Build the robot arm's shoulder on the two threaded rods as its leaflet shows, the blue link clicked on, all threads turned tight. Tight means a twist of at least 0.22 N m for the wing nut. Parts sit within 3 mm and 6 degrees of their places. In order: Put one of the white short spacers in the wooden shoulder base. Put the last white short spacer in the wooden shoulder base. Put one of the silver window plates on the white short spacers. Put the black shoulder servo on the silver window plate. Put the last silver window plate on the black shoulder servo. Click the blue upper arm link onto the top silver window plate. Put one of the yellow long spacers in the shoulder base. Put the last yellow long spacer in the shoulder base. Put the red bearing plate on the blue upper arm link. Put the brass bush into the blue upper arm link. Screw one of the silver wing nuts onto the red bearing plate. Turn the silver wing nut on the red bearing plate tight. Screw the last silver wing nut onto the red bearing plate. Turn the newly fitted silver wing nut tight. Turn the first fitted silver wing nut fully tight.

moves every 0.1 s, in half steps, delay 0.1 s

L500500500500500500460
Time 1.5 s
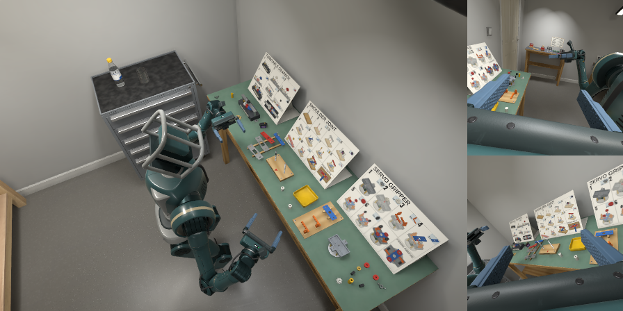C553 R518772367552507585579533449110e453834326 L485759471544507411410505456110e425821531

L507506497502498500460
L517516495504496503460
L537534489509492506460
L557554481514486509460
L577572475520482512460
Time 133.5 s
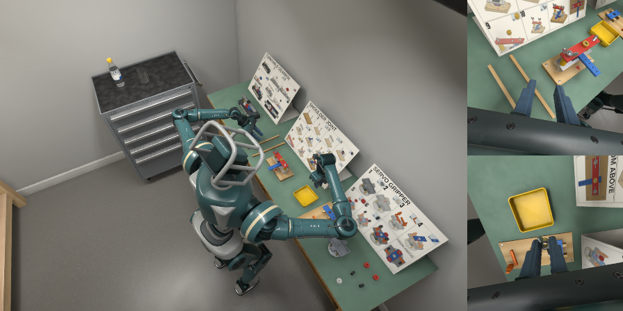C553 R585820438500600500588500548014e592777364 L521823521566571475465500406030e411775522

R420496598502504501500
R418498597500504500500
R420502594500504500500
R425504585502504501500
R438504570
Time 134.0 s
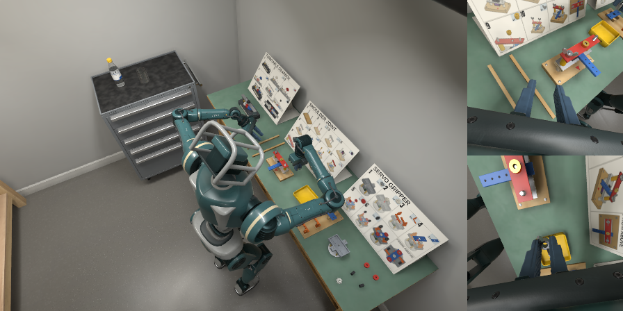C553 R563819465500600499590500544014e585777394 L521823521566571475465500406030e411775522

R452504555503502499500
R469506538
R482506522500502500500
R493504507
hold
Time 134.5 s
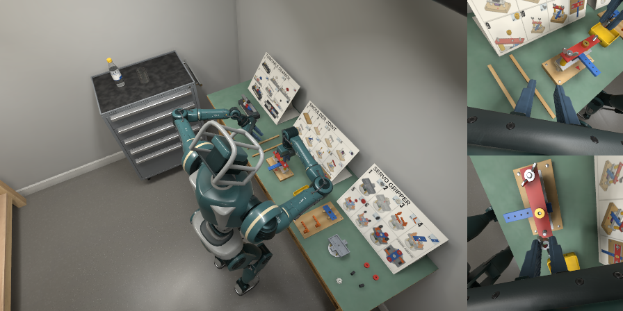C553 R552821478500600500591499542014e578777408 L521823521566571475465500406030e411775522

hold
R500500500
R500502500
R500504500
R501508498
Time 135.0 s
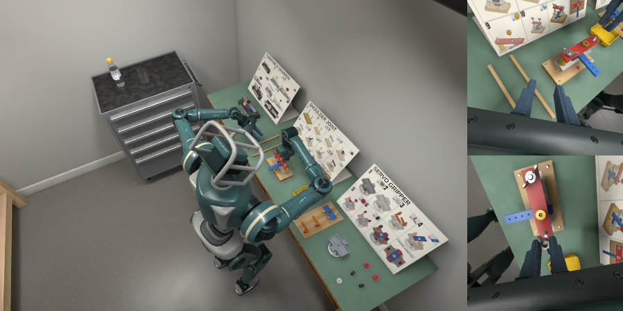C553 R552821478500600500591500542014e577777408 L521823521566571475465500406030e411775522

R501510498
R501510498
R500510500501500498500
R500510500
R501510498
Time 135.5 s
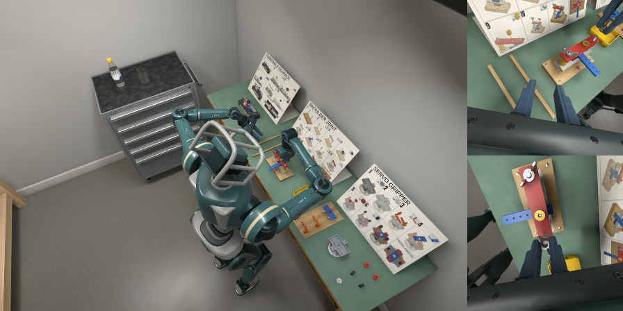C553 R552824478501600501591499542014e578778407 L521823521566571475465500406030e411775522

R501510498
R501510498
R500510500
R502510501499500497500
R503510499
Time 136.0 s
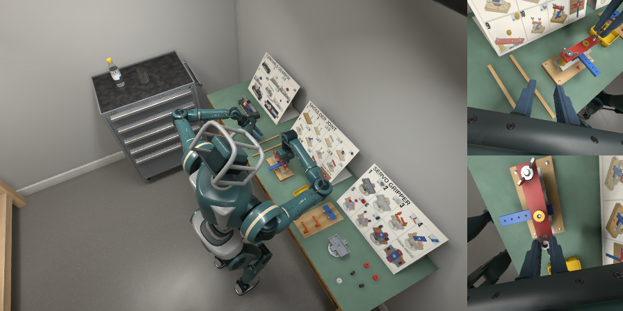C553 R552826478501600501591499542014e578779407 L521823521566571475465500406030e411775522

R501510498
R500512500
R500512500
R500512500
R500514500
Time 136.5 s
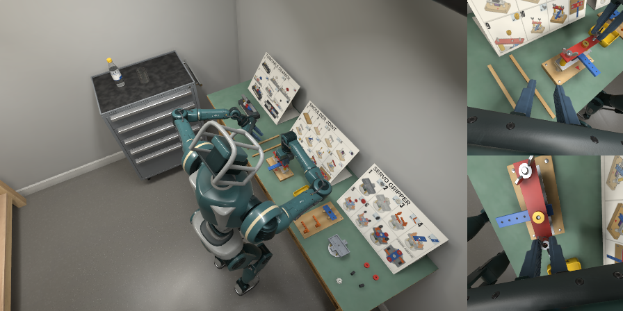C553 R552829477502600500591498542014e578780407 L521823521566571475465500406030e411775522

R500510500
R500506500
R503504499
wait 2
R503504499500546500500
R503504499500592500500
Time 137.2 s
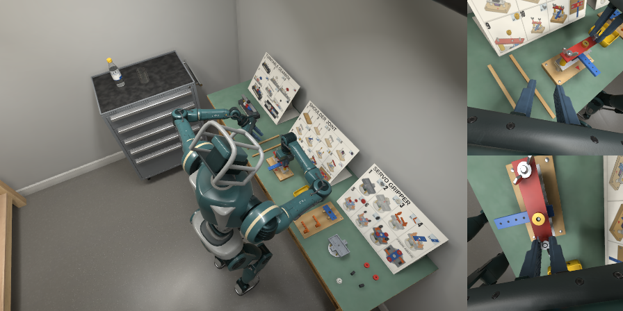C553 R552831478502600500591498542014e578782407 L521823521566571475465500406030e411775522

R503504499498612499500
R503504499498614499500
R503504499498616499500
R503504499500616500500
R503504499499614497500
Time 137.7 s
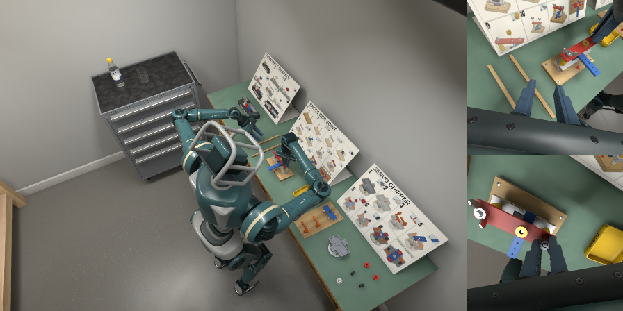C553 R552831478501600500587499451014e577784407 L521823521566571475465500406030e411775522

R503504499498614499500
R504504498498614499500e494522499
R504504498498608499512
R504504498498568499500
R504504498500526500500
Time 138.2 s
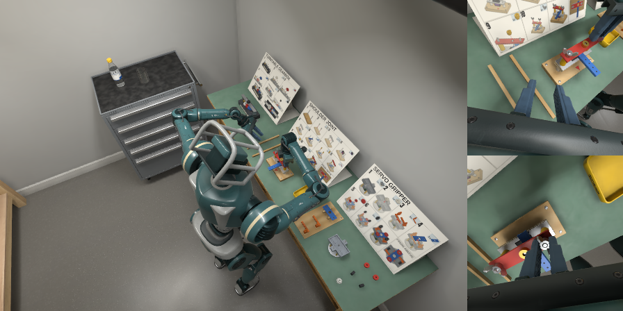C553 R552831478502600501503501400014e576788407 L521823521566571475465500406030e411774522

hold
R499496502
R499488502
R500478500
R500474500
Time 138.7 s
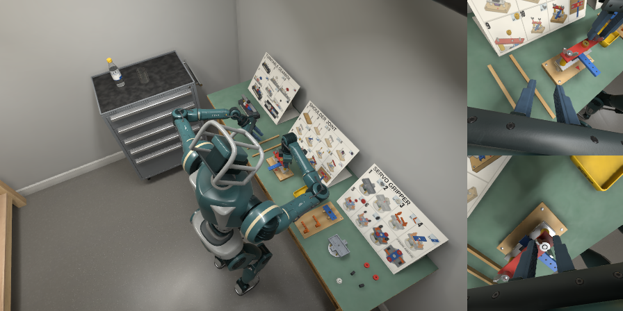C553 R552830478502600501491501400026e576788407 L521823521566571475465500406030e411774522

R500474500e505474503
R500484500
hold
hold
R504500490500500500474
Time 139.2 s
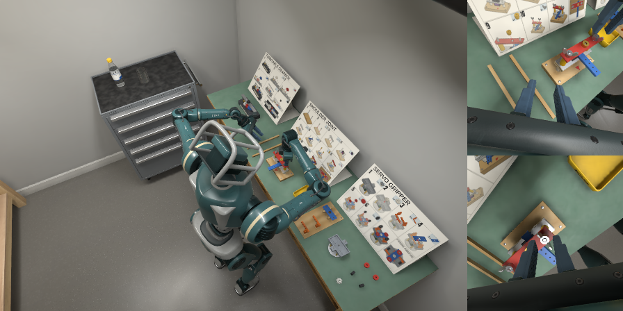C553 R552825477502600501492501400026e577784407 L521823521566571475465500406030e411775522

R508500479499500502500e514494481
R509500475e518484478
R508500476499500502500e517488477
R504508486e508498486
R500518496
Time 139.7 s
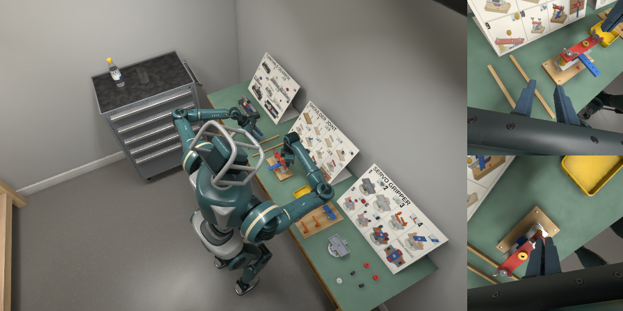C553 R554825473501600500491500400000e580782403 L521823521566571475465500406030e411774522

R494518499
R485510498500498500500
R471504505500488500500
R462500516500476500500
R468500532500470500500
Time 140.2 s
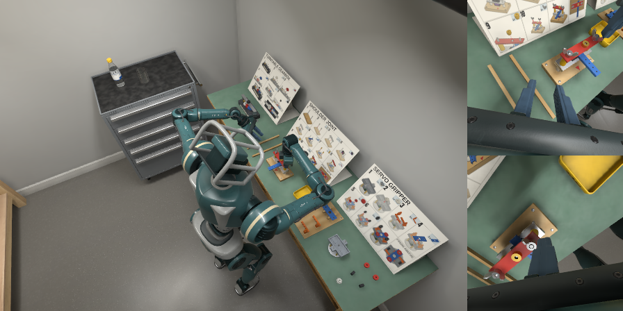C553 R551829472500600500495500400000e579783403 L521823521566571475465500406030e411774522

R482500543502468501500
R502500546502468501500
R521500542502470501500
R539500524502470501500
R549500505503470499500
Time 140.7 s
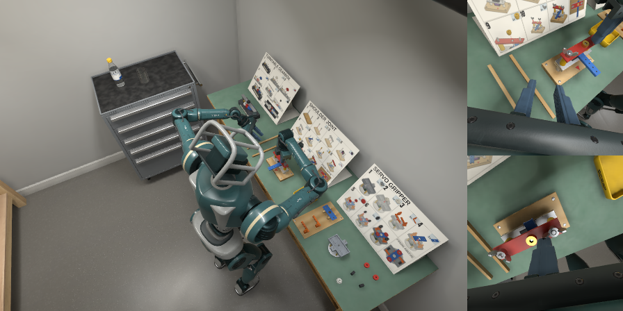C553 R548829482500600499523499403000e574781412 L521823521566571475465500406030e411774522

R547500482503470499500
R534500465501470498500
R511500455501468498500
R492500453500468500500
R471500463500470500500
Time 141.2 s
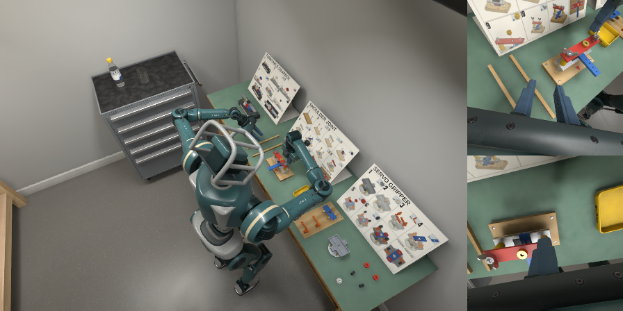C553 R557829479501600500547500412000e579781405 L521823521566571475465500406030e411774522

R459500479498470499500
R452500501497468501500
R456500522499468502500
R471500539499470502500
R489500547502470501500
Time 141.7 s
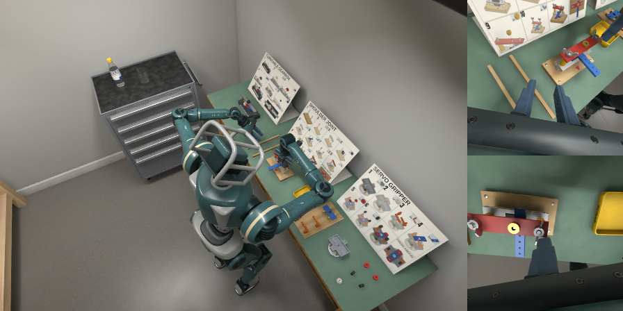C553 R548829474501600500573499431000e578781406 L521823521566571475465500406030e411774522

R516500543502470501500
R534500533502468501500
R545500514502470501500
R546500494502470501500
R539498472503470499500
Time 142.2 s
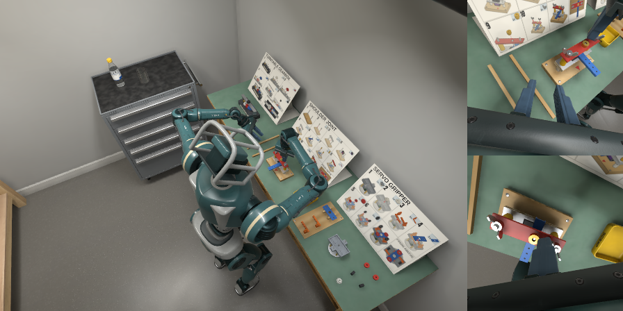C553 R552829483500600500589500455000e574779411 L521823521566571475465500406030e411774522

R525500457501470498500
R501500453501470498500
R479500458500468500500
R462500474500468500500
R453500492500470500500
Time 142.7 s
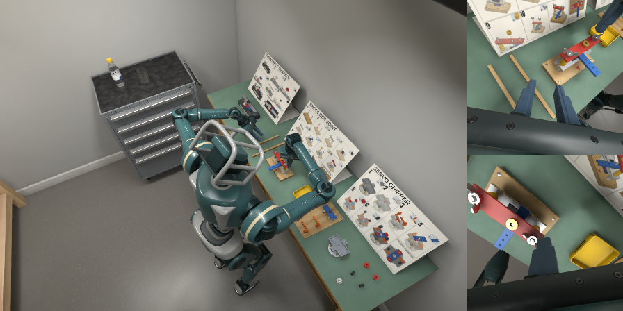C553 R555829474501600501598500482000e581779402 L521823521566571475465500406030e411774522

R454500514499470502500
R463500533499468502500
R484500544500468500500
R504500547502470501500
R525500539502470501500
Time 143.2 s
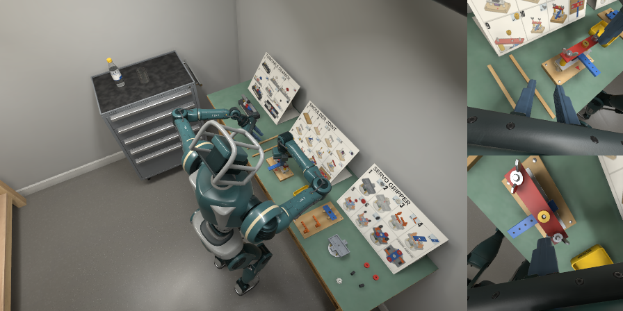C553 R547829478501600500599499511000e576779409 L521823521566571475465500406030e411774522

R540500523502470501500
R547500501503470499500
R547500482503470499500
R531500462500470500500
R511500453500470500500
